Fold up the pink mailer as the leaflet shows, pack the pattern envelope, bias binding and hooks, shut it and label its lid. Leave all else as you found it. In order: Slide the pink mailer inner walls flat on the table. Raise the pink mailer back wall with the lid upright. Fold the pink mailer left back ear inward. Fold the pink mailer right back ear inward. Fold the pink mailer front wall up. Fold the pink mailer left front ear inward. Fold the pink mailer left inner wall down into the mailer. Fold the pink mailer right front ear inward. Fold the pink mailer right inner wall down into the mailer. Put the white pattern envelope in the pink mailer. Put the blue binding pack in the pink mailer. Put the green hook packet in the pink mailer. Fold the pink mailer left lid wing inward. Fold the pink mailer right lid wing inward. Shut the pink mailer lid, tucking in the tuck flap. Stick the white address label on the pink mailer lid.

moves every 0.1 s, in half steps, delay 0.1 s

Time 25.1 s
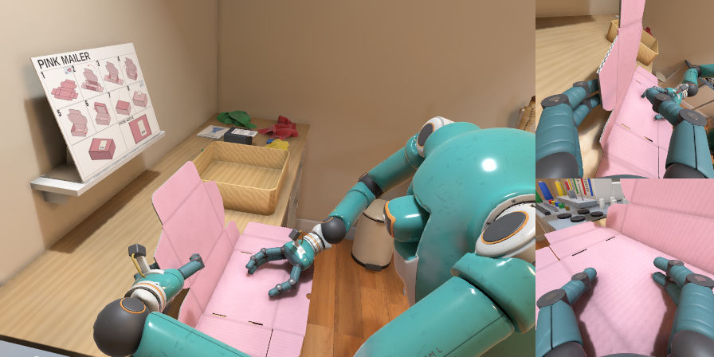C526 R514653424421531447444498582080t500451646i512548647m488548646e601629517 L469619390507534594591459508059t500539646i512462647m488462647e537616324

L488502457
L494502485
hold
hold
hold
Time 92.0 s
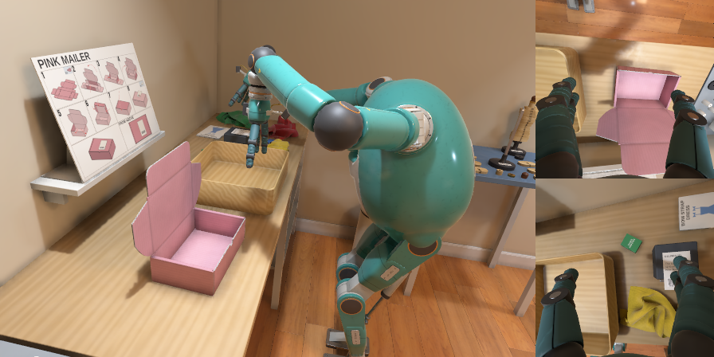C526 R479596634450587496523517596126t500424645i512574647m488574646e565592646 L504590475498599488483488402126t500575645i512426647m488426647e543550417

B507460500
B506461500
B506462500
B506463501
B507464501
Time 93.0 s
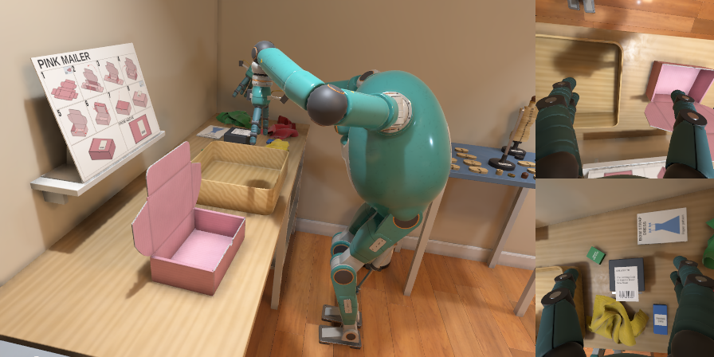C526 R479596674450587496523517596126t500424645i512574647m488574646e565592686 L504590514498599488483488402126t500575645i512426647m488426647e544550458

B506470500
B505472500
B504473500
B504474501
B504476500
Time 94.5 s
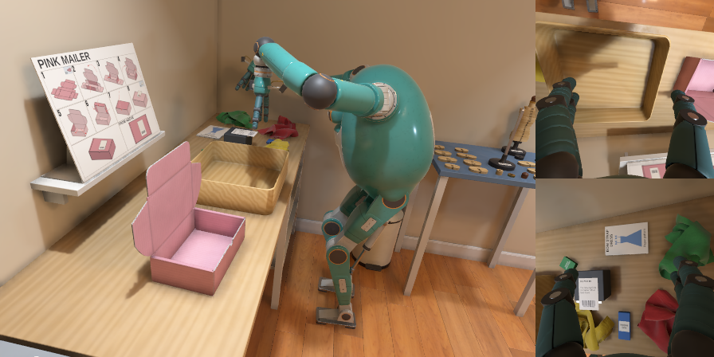C526 R479596709450587496522517596126t500424645i512574647m488574646e565592722 L505590549498599488483488402126t500575645i512426647m488426647e544550494

B501494500
B501497500
B501498500
hold
hold
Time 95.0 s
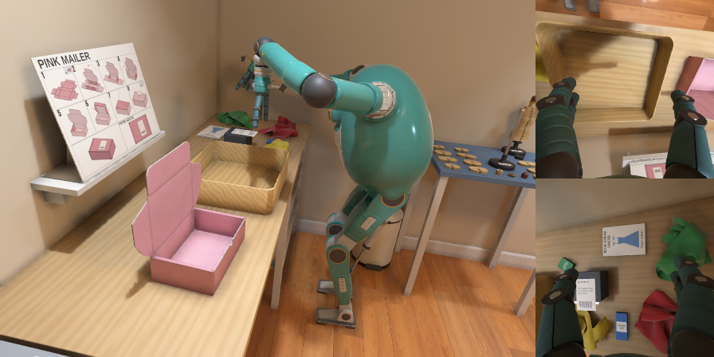C526 R479596711450587496522517596126t500424645i512574647m488574646e565592725 L504590552498599488483488402126t500575645i512426647m488426647e544550497

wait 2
R500502500 L500502500
R498516500500500498500e495518495 L498514500500500498500e492522501
R498536500e487544492 L498532500e482550500
R498554498499500496500e481568492 L498550500499500496500e478572501
R498554498e479574493 L500552500e480576499
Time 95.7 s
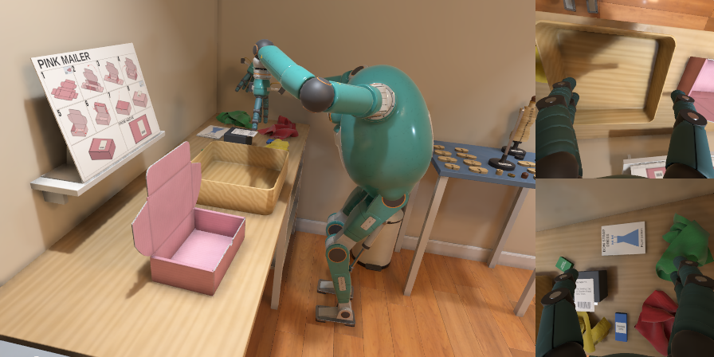C526 R479600711451587496523517596126t500424645i512574647m488574646e564597724 L504594552499599488483488402126t500575645i512426647m488426647e542555497

R500550500e483572492 L500550500e484574498
R502540500e485562494 L502542500e488562498
R502534500e485554496 L502538498e490550499
R500534500e485552496 L500536500e494544499
R500536500500500502500e487554494 L500538500500500502500e494542499
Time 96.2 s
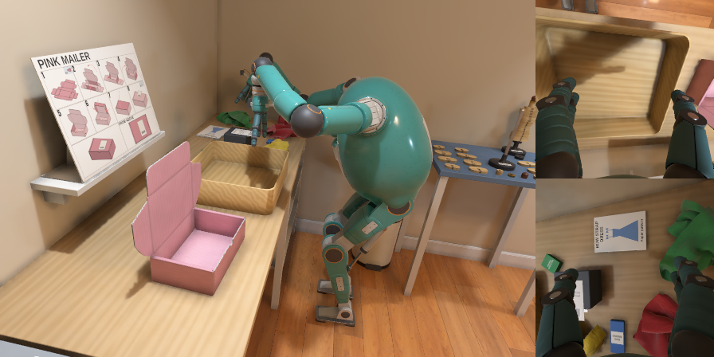C526 R479614711452588496523517596126t500424645i512574647m488574646e559615723 L504607552500599488483488402126t500575645i512426647m488426647e538573496

R500536500e487552494 L500536500e496540499
R500534498e487550492 L502536500e496538499
R500530500e487544496 L502534500e496538499
R500522500500500502500e488534502 L500524500500500502500e494536501
R500508500e492518503
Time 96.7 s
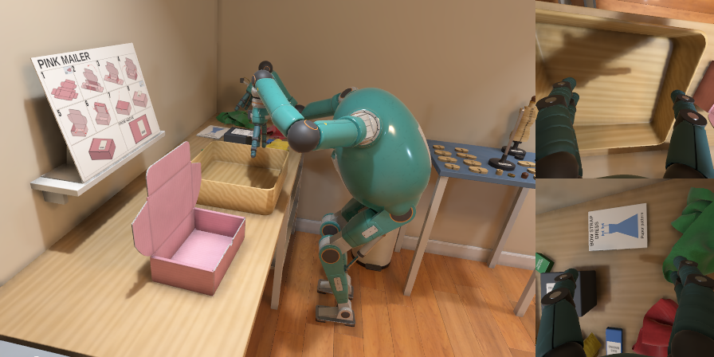C526 R479623711451587496523517596126t500424645i512574647m488574646e556629721 L505617552499599488483488402126t500575645i512426647m488426647e537584496

R500498500
hold
hold
hold
hold
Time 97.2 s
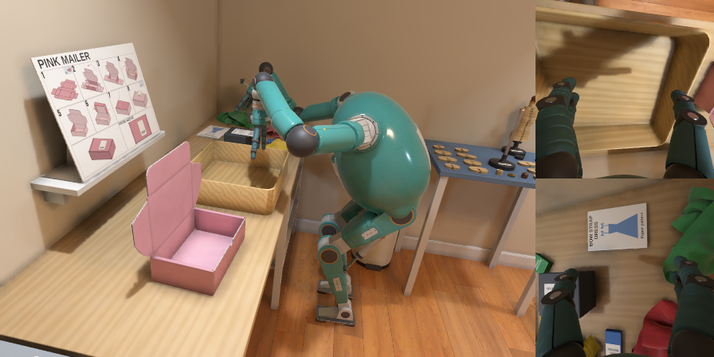C526 R479624711450587496523517596126t500424645i512574647m488574646e555631721 L504618552498599488483488402126t500575645i512426647m488426647e537587496

Re513490519
Re526472543
Re531460552
Re533456552
Re533450548
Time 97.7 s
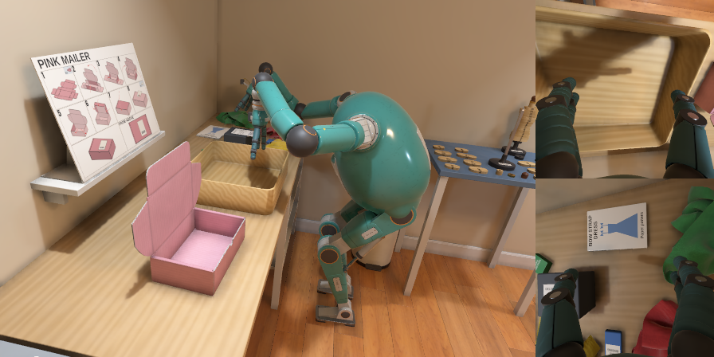C526 R479624711451587496523517596126t500424645i512574647m488574646e559626728 L504618552498599488483488402126t500575645i512426647m488426647e537587496

R500500502e532446544
Re531444538
Re531442534
Re528440529
Re525444523
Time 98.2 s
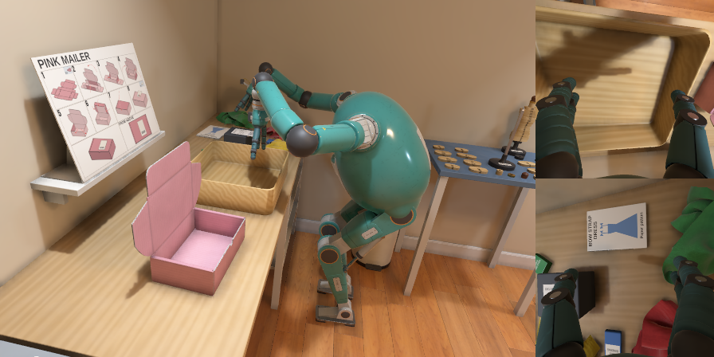C526 R479624711451587496523517596126t500424645i512574647m488574646e567611739 L504618552498599488483488402126t500575645i512426647m488426647e537586496

Re520442517
Re522442515
R500498502500500502500e517444510
Re517450508
Re513462504
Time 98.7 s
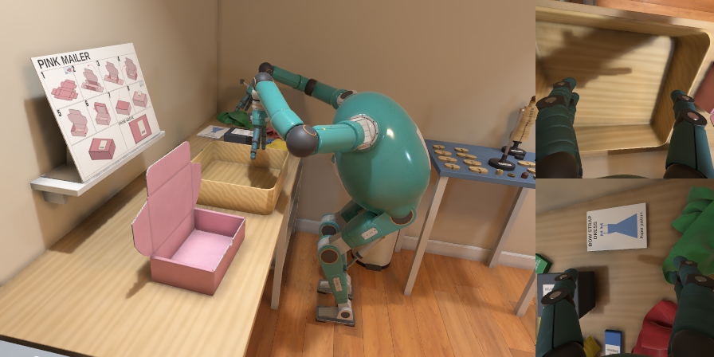C526 R479624711451587496523517596126t500424645i512574647m488574646e573595744 L504618552498599488483488402126t500575645i512426647m488426647e537586496

hold
hold
hold
hold
R463512481
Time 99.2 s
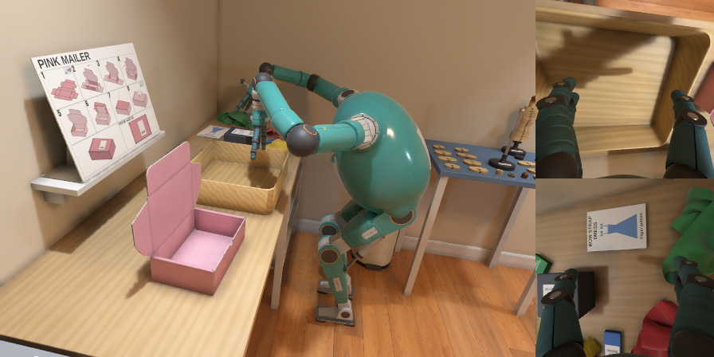C526 R479624711450587496523517596126t500424645i512574647m488574646e574590744 L504618552498599488483488402126t500575645i512426647m488426647e537586496

R426522461
R409528450
R411526451
R413524453
R411524453
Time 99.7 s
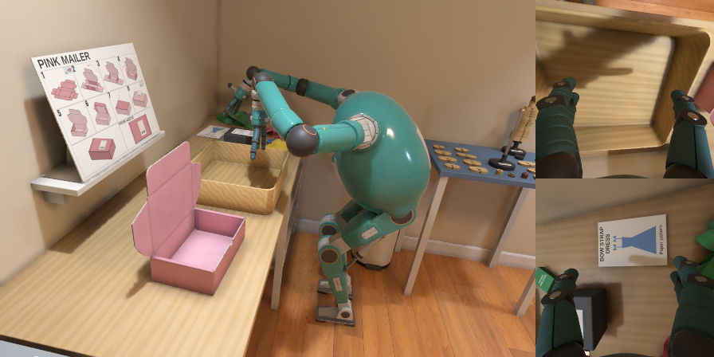C526 R462629702451587496522517596126t500424645i512574647m488574646e557596734 L504618552498599488483488402126t500575645i512426647m488426647e537586496

R411528453
R418534456e439502421
R441558469
R468576484
R487568496
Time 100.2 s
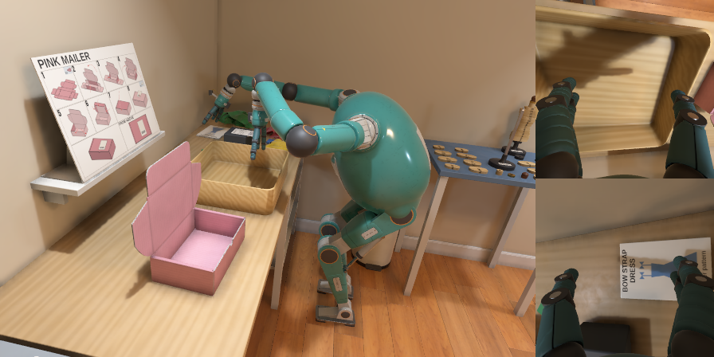C526 R441639690451587496522517596126t500424645i512574647m488574646e541599714 L504618552498599488483488402126t500575645i512426647m488426647e537587496

R498542500
R500518500
hold
hold
hold
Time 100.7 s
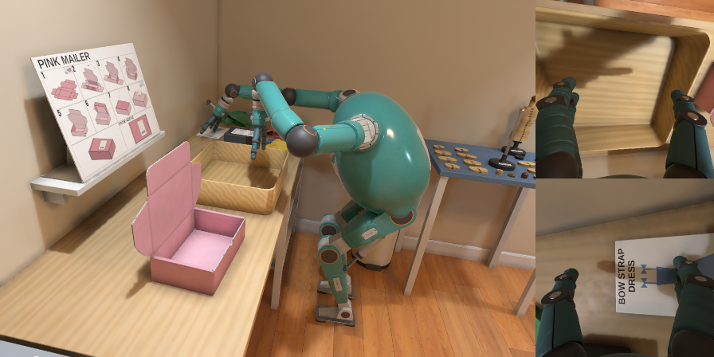C526 R439649689450587496523517596126t500424645i512574647m488574646e540604712 L504618552498599488483488402126t500575645i512426647m488426647e537587496

R500504502m500499501
R504506503
R526506513 L500500500
R548506524
R561506520
R566506509
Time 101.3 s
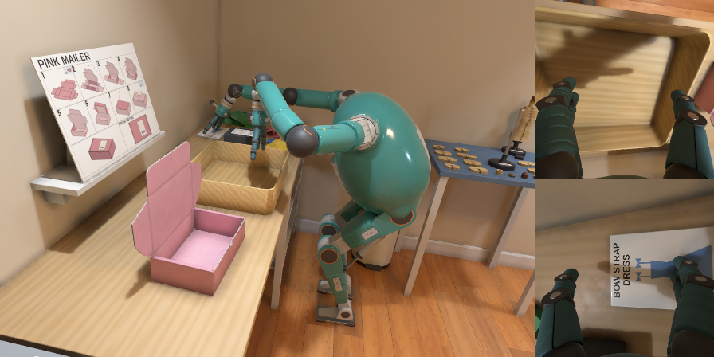C526 R444649691450586497522516596126t500424645i512574647m488573647e544605718 L504618551498599488483488402126t500575645i512426647m488426647e537587496

R568506499
R564500496e538492543
R540468495
R514430500500496498500
R505426507507472491500
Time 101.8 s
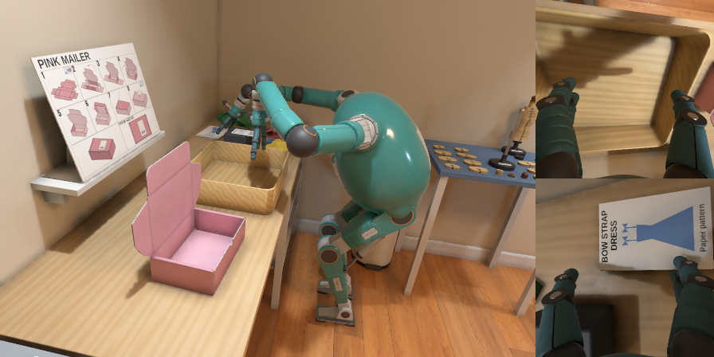C526 R459646692450587497522517596126t500424645i512574647m488574647e554604730 L504618552498599488483488402126t500575645i512426647m488426647e537587496

R504442516514446486500
R505452520518434482500
R507454519520430481500
R507458519520430481500
R505468522520430483500
